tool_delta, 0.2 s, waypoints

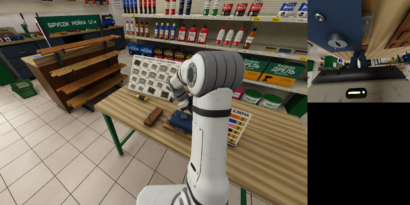R 248 477 466, 62 69 -37, 51 -1 86, 8. Base. Camera 563, 0 64 77, 100 0 0

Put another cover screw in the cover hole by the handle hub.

R503499503500500500492
